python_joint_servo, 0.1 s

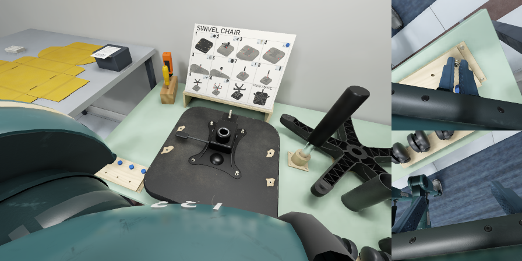R joints 86 105 -81 130 -86 93 -154, 268 -422 250, -1 0 -100, 0 -100 0, 110. L joints 46 108 -102 109 85 -34 -33, 160 545 31, 0 0 -100, 56 83 0, 9. Torso joints 260. Base. Head 32 48. Camera 96 41 586, 57 35 -74, 52 -85 0
right.servo_j([1.497, 1.826, -1.419, 2.271, -1.500, 1.631, -2.693])
right.gripper.move(0.110)
left.servo_j([0.807, 1.892, -1.785, 1.898, 1.484, -0.601, -0.574])
left.gripper.move(0.009)
torso.move(0.260)
base.move(0.000, 0.000, 0.000)
head.move(0.552, 0.837)

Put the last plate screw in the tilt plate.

right.servo_j([1.496, 1.827, -1.422, 2.271, -1.502, 1.626, -2.694])
left.servo_j([0.831, 1.941, -1.759, 1.939, 1.497, -0.652, -0.595])
left.gripper.move(0.000)
torso.move(0.261)
